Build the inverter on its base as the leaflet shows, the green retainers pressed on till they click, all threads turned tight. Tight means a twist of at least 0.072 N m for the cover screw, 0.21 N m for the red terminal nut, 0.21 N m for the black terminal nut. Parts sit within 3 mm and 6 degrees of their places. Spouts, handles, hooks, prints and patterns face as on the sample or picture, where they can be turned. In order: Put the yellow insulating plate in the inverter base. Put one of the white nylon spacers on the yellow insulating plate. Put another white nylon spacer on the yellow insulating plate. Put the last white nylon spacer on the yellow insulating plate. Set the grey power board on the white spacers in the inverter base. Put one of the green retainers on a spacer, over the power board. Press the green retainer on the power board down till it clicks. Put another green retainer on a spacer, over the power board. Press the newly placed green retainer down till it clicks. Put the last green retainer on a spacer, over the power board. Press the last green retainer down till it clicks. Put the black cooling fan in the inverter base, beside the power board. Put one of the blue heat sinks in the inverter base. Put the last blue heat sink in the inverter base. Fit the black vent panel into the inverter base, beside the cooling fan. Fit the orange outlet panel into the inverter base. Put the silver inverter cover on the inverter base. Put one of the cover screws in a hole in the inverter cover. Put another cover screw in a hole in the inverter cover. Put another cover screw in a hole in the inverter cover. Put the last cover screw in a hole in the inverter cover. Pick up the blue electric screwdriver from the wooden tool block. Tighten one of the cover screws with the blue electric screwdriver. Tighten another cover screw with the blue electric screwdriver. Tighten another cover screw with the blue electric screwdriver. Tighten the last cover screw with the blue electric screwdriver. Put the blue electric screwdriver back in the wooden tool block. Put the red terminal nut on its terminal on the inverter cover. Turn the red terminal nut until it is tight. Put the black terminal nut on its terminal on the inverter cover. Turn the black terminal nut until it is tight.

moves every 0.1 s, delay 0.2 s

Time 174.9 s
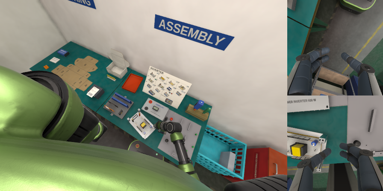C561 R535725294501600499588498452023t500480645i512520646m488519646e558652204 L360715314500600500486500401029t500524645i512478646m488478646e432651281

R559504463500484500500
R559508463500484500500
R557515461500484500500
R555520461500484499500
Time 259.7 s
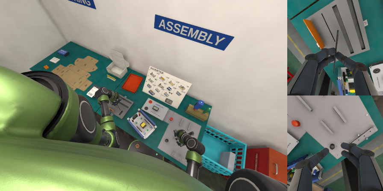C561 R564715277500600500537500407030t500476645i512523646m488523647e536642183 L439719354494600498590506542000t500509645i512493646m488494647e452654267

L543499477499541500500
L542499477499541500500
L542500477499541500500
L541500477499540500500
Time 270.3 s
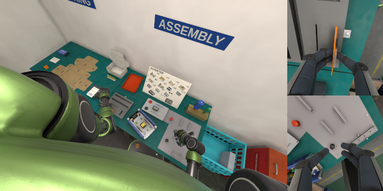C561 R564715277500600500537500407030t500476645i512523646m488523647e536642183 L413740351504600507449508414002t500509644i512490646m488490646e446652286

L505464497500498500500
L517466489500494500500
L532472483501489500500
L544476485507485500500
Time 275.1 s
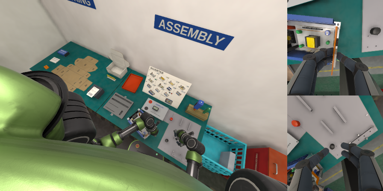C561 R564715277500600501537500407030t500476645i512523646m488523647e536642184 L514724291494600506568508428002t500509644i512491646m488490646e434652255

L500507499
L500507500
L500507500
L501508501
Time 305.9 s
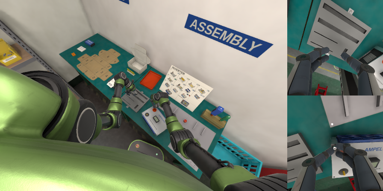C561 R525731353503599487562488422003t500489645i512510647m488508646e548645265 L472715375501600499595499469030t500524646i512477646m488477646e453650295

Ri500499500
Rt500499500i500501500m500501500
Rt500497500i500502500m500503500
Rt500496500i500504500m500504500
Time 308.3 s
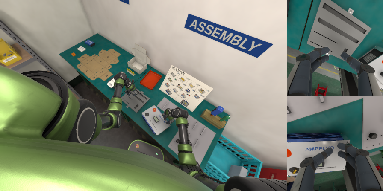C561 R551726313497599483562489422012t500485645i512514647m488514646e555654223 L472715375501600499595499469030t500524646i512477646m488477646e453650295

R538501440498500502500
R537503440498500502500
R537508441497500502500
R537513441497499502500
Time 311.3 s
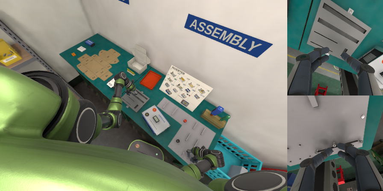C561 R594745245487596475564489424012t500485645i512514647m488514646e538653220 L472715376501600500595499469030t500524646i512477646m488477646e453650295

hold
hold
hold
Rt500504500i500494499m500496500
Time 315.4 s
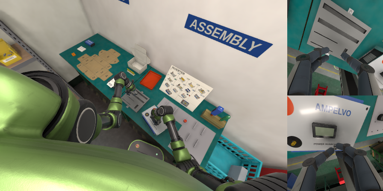C561 R521723312500596471572480433002t500490645i512510647m488508646e554654230 L472715375501600500595499469030t500524646i512477646m488477646e453650295

R452511543501498499500
R458512537501498499500
R468511529
R477508521501499500500
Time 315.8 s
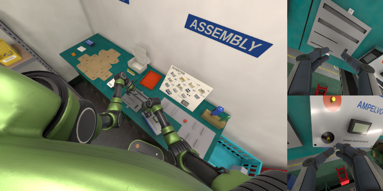C561 R505726328503596471573479435002t500490645i512510647m488508646e546650251 L472715375501600499595499469030t500524646i512477646m488477646e453650295

R487505511501499500500
hold
R499500500
R501499499500500500500
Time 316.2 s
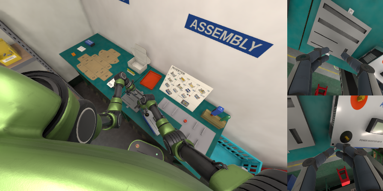C561 R497728335503596471574478436002t500490645i512510647m488508646e540645263 L472715375501600499595499469030t500524646i512477646m488477646e453650295

hold
hold
R500502499
R501505498501500500500
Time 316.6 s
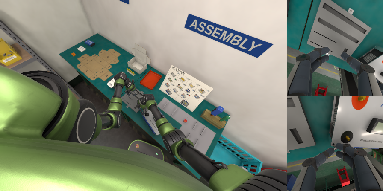C561 R497729336504596471574478437002t500490645i512510647m488508646e539645264 L472715375501600500595499469030t500524646i512477646m488477646e453650295

R501507498
R501507498
hold
hold
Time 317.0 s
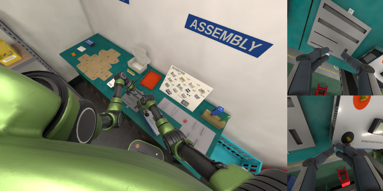C561 R497730335504596472574479436002t500490645i512510647m488508646e539645264 L472715375501600499595499469030t500524646i512477646m488477646e453650295

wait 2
Rt500501500i500499500
Rt500499500i500501500m500501500
Rt500498500i500502500m500503500
Rt500496500i500504500m500504500
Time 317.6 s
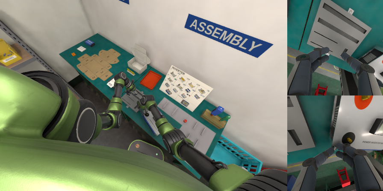C561 R497731335504596472574479436002t500489646i512510647m488508646e539644264 L472715375501600499595499469030t500524646i512477646m488477646e453650295

Rt500496500i500504500m500504500
Rm500504500
hold
hold
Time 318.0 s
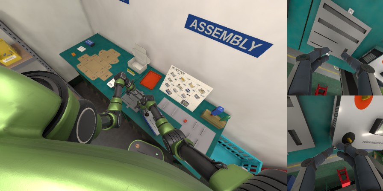C561 R497731335504596472574479436009t500486646i512513647m488511646e539644264 L472715375501600499595499469030t500524646i512477646m488477646e453650295

R501494498
R503489497500499500500i500499500
R510486493500497500500
R518486488501494500500
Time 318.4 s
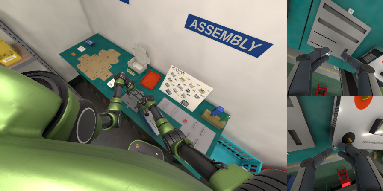C561 R497731335504596472574479436013t500485646i512515647m488514646e539645264 L472715375501600499595499469030t500524646i512477646m488477646e453650295

R531486480501490500500
R540485473501487501500
R549486466501484501500
R553488460501483501500
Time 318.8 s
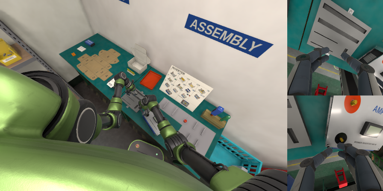C561 R502726332505596473578479441012t500485646i512514647m488514646e543648258 L472715375501600499595499469030t500524646i512477646m488477646e453650295

R554492455502482501500
R553495452501481501500
R552498450501481501500
R551499450501481501500
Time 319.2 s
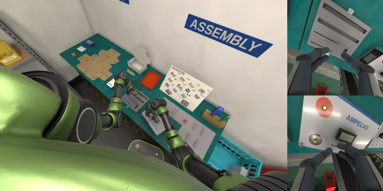C561 R518722320509597476588482456012t500485646i512514647m488514646e551653243 L472715375501600499595499469030t500524646i512477646m488477646e453650295

R551500450501481501500
R551500450501481501500
R552500449501482501500
R551500449501482501500
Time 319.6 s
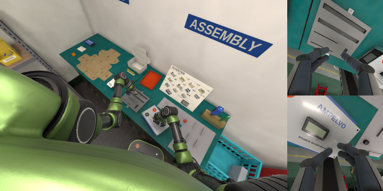C561 R536722304512597481596484476012t500485646i512514647m488514646e555654225 L472715375501600499595499469030t500524646i512477646m488477646e453650295

R551500450502482501500
R551500450502481500500
R551501449501481500500
R551503449501481500500
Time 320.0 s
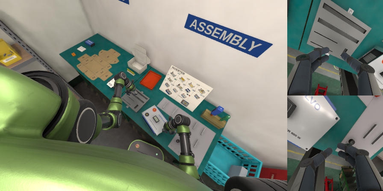C561 R553722288513598485599486496012t500485646i512514647m488514646e553653210 L472715375501600500595499469030t500524646i512477646m488477646e453650295

R550509449501482500500
R548514449501482500500
R546519448501483500500
R546522448501483500500
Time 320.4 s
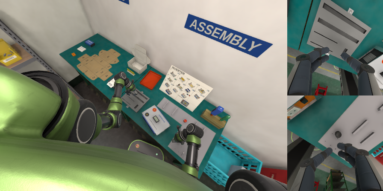C561 R570723272514599491598487517012t500485646i512514647m488514646e544651202 L472715376501600500595499469030t500524646i512477646m488477646e453650296

R545524448500483500500
R545524448500483500500
R545524448500483500500
R545524449500483500500
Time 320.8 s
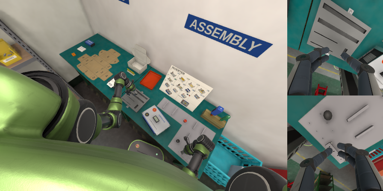C561 R585730255514599496593488536012t500485646i512514647m488514646e534650205 L472715376501600500595499469030t500524646i512477646m488477646e453650296

R542522452500485500500
R537519457500486500500
R529515466500489500500
R522511475499492499500
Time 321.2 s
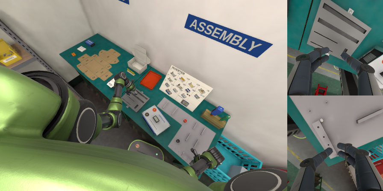C561 R599737239513599501584488552012t500485646i512514647m488514646e532651216 L472715376501600500595499469030t500524646i512477646m488477646e453650296

R514507485
R508503492499498499500
hold
hold
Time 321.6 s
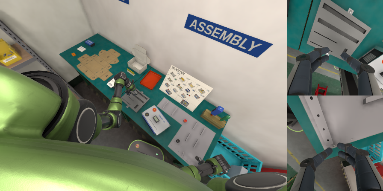C561 R607742229513599503579488561012t500485646i512514647m488514646e535652222 L472715376501600500595499469030t500524646i512477646m488477646e453650296

hold
R500507498
R500513498
R500516498
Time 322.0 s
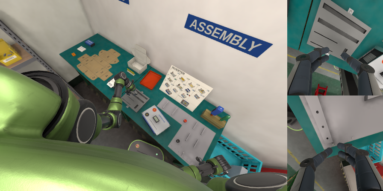C561 R608742229513599502578488561012t500485646i512514647m488514646e536652222 L472715376501600500595499469030t500524646i512477646m488477646e453650295

R500514498
hold
R500504499
hold
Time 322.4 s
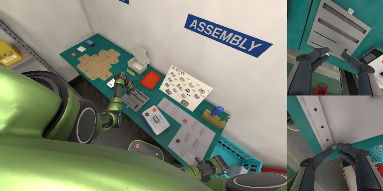C561 R608747228513599502578488561012t500485646i512514647m488514646e537653222 L472715376501600500595499469030t500524646i512477646m488477646e453650296

hold
hold
Rt500505500i500495500m500497501
Ri500494500m500496501
Rt500505500i500494499m500495500
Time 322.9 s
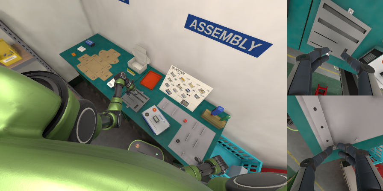C561 R608748228513599502578488561012t500485646i512514647m488514646e538653222 L472715376501600500595499469030t500524646i512477646m488477646e453650296

Rt500506500i500494500m500494500
Rt500501500i500499500m500494500
Rt500502499i500498499m500497500
Ri500497498m500500499
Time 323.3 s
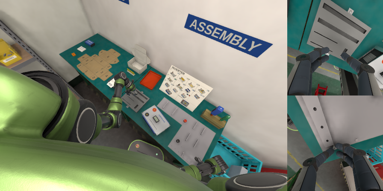C561 R608747228513599502578488561002t500490646i512509648m488509647e538653222 L472715376501600500595499469030t500524646i512477646m488477646e453650296

hold
hold
hold
R501496498
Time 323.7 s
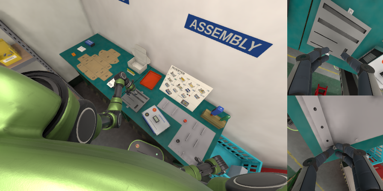C561 R608747228513599502578488561001t500490646i512509647m488507646e538653222 L472715376501600500595499469030t500524646i512477646m488477646e453650296

R502492498500499500500
R499489503500496500500
R493488511500492500500
R484487523500485500500
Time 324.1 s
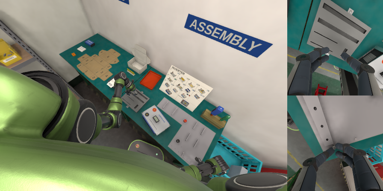C561 R608746228513599502578488562001t500490646i512509647m488508646e538653222 L472715376501600500595499469030t500524646i512477646m488477646e453650296

R477486533500479500500
R470485543501473500500
R466484551501468500500
R464485555501465501500
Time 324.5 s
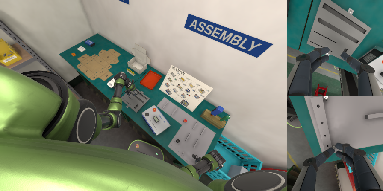C561 R603742236513599504566489574001t500490646i512509647m488508646e534652218 L472715376501600500595499469030t500524646i512477646m488477646e453650295

R463487557501463501500
R463488558502462501500
R462488559502462501500
R462487559502462501500
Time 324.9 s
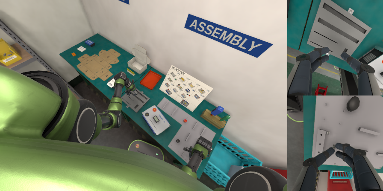C561 R591737255510599508532489594001t500490646i512509647m488508646e536650207 L472715376501600500595499469030t500524646i512477646m488477646e453650296

R462487559501462502500
R463487559501462502500
R462488559501462502500
R463488559502463501500
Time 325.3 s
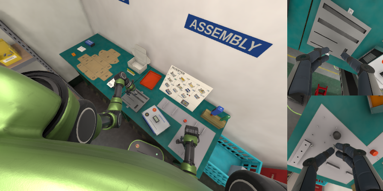C561 R579733275504599513489488599001t500490646i512509647m488508646e547652205 L472715376501600500595499469030t500524646i512477646m488477646e453650296

R463490558501463501500
R466492553501466501500
R470495547501470501500
R476498536501476501500
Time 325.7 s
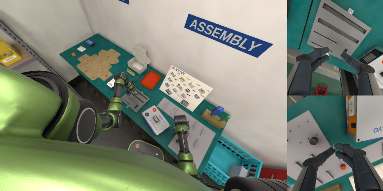C561 R567729294498599514449487585001t500490646i512509647m488508646e554654215 L472715376501600500595499469030t500524646i512477646m488477646e453650295

R483499526501482501500
R490499515
hold
hold
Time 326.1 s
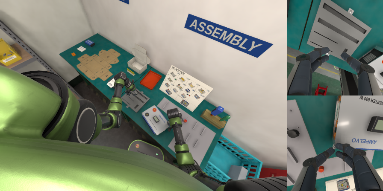C561 R559729306493599513428486568001t500490646i512509647m488508646e555654226 L472715375501600499595499469030t500524646i512477646m488477646e453650295

hold
hold
R500503500500500499500
R500505501500500498500
R500507501
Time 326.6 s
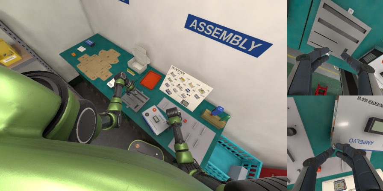C561 R558728308493599513427486566001t500490646i512509647m488508646e555654227 L472715375501600500595499469030t500524646i512477646m488477646e453650295

R500506500
R500504499
hold
hold
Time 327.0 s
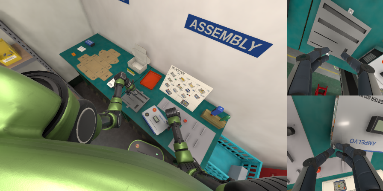C561 R558730308494599513426487566001t500490646i512509647m488508646e555654228 L472715375501600499595499469030t500524646i512477646m488477646e453650295

hold
Rt500501500i500498500
Rt500499500i500499500
Rt500498500i500502500m500502500
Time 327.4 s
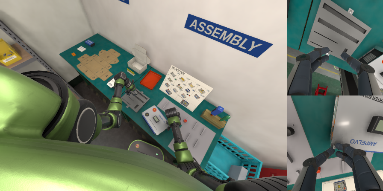C561 R558731308494599513426487566001t500490646i512509647m488508646e555654228 L472715375501600500595499469030t500524646i512477646m488477646e453650295

Rt500497500i500503499m500503500
Rt500496500i500504499m500505500
Rt500496500i500505500m500505500
Ri500503500
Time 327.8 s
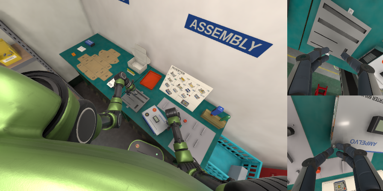C561 R558731308494599513426487566005t500488646i512511647m488509646e555654228 L472715375501600499595499469030t500524646i512477646m488477646e453650295

hold
R501497498
R501492497
R504491492t500501500i500499500
R507494485
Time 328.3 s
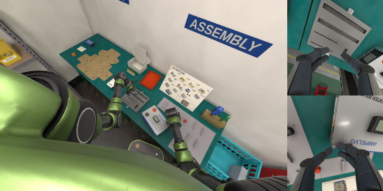C561 R558731308494599513426487566013t500485646i512515647m488514646e555654228 L472715375501600500595499469030t500524646i512477646m488477646e453650295

R513501473
R518507461501500499500
R523512451
R526514444500500499500
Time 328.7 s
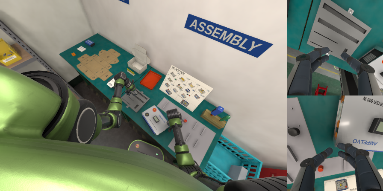C561 R560729304494599513426487566011t500485646i512514647m488514646e555654224 L472715375501600499595499469030t500524646i512477646m488477646e453650295

R528515440
R529515439
R529515438
R529515439500500499500
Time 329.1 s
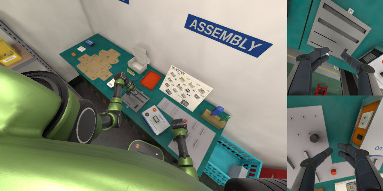C561 R568733287495599513426487566011t500485646i512514647m488514646e554653208 L472715375501600499595499469030t500524646i512477646m488477646e453650295

R527514442
R524513447
R520511456
R515508466
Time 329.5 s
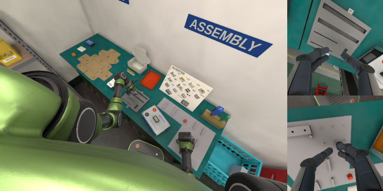C561 R578739267495599513426487566011t500485646i512514647m488514646e546649194 L472715376501600500595499469030t500524646i512477646m488477646e453650296

R510506478
hold
R502501495
hold
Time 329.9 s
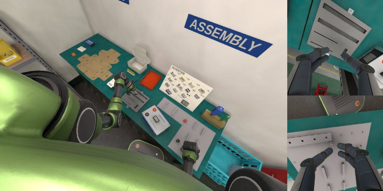C561 R584742255495599513426487566011t500485646i512514647m488514646e536646192 L472715376501600500595499469030t500524646i512477646m488477646e453650296

R500500498500500499500
hold
R500500499
R500501499
